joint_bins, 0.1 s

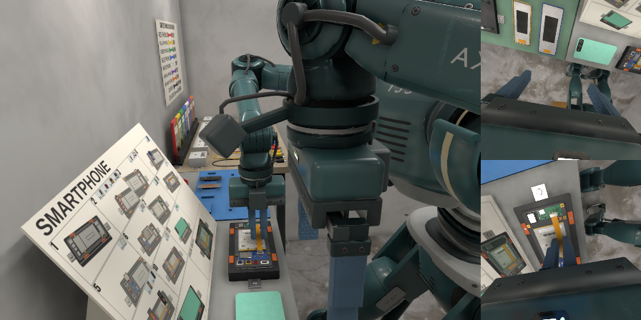R joints 99 22 -108 117 -90 72 4, 343 -36 859, 0 2 -100, -100 0 0, 9. L joints 140 79 -112 129 115 -105 52, 301 315 1051, 0 0 -100, 0 -100 0, 110. Torso joints 343. Base. Camera 368 562 1248, 1 -94 -35, -100 1 -5

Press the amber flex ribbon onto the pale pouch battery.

128 128 128 128 128 128 128 15 128 128 128 128 128 128 128 255 128 128 128 128
